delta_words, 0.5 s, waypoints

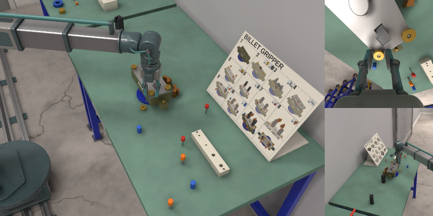R -39 919 953, 0 100 0, 98 0 -18, 31. Base. Camera 1027, 0 73 69, 100 0 0

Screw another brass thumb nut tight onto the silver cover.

R right 0 cw 22 close 31 B500500500
